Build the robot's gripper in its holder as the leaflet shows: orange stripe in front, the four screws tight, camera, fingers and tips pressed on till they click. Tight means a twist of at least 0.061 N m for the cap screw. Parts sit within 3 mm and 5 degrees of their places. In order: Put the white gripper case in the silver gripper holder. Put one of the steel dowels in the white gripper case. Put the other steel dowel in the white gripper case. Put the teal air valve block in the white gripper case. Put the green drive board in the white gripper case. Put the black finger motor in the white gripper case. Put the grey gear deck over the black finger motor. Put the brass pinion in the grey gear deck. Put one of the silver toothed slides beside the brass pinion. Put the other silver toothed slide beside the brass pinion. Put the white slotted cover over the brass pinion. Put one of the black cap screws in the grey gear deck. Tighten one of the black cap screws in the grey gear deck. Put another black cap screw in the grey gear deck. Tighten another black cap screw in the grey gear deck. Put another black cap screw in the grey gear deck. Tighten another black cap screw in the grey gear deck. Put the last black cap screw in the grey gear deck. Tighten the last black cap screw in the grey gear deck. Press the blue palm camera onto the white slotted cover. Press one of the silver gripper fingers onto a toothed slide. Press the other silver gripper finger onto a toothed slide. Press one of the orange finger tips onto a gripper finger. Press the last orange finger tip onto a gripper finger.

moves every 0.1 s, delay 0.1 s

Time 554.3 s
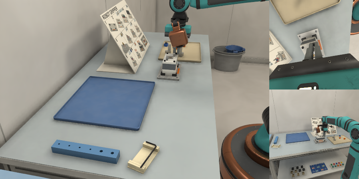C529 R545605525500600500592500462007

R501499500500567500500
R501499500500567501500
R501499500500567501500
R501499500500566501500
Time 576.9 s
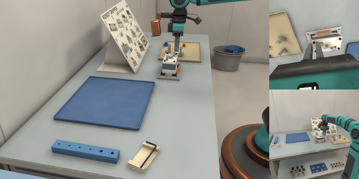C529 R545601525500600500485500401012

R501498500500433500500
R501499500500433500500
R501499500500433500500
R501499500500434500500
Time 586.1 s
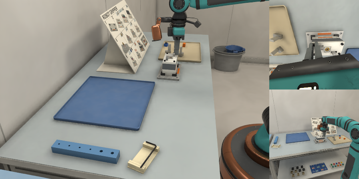C529 R545606525500600500487500401007

R501499500500493500500
hold
hold
hold
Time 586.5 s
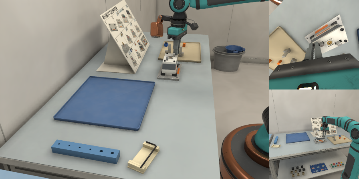C529 R545606525500600500447500415007

hold
R501499500500500500515
R501499500500500500505
hold
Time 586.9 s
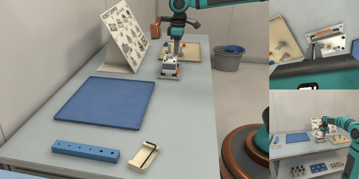C529 R545606525500600500473500404012

hold
R501498500
R501492500
R501486500500498500500
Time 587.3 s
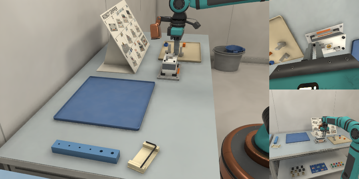C529 R545606525500600500473500404012

R501485500500482500500
R501488500500462501500
R501493499500446500500
R501496499500440500500
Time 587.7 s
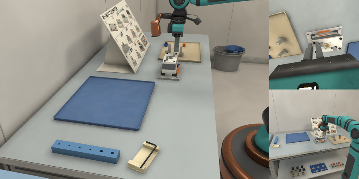C529 R545601525500600500491500400012

R501498500500439500500
R501499500500439500500
R501499500500440500500
R501499500500440500500
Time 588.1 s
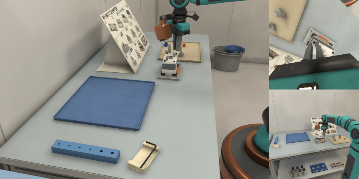C529 R545601525500600500560500420012

R501499500500440500500
R501499500500442500500
R501503500500458500500
R501508500500478500500
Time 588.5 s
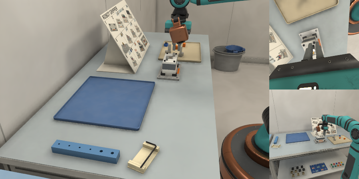C529 R545601525500600500598500481012

R501512500
R501512499
R501508499500500500500
R501503500500500500488
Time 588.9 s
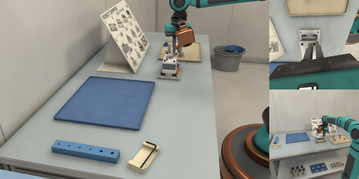C529 R545604525500600500600500500012

hold
hold
hold
hold
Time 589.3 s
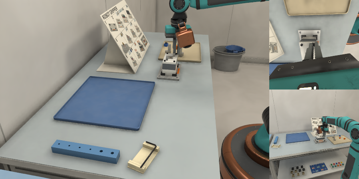C529 R545606525500600500600500500007

hold
R501499500500523500500
R501499500500546500500
R501499500500564500500
R501499500500567500500
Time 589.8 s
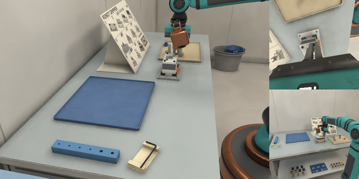C529 R545606525500600500595500468007

R501499500500568500500
R501499500500568500500
R501499500500568500500
R501499500500568500500
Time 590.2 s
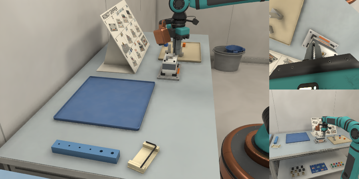C529 R545606525501600500540500408007

R501499500500568500500
R501498500501566500500
R501499500500495500500
hold
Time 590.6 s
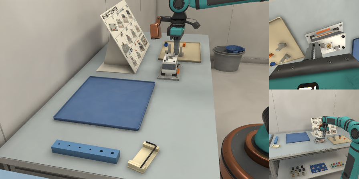C529 R545606525500600499461500408007

hold
hold
hold
R501499500500500500515
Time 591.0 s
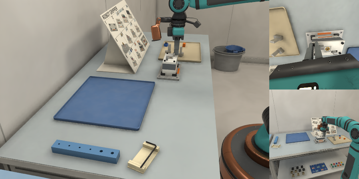C529 R545606525501600500494500400007

R501499500500500500505
hold
R501494498
R501487499500499500500
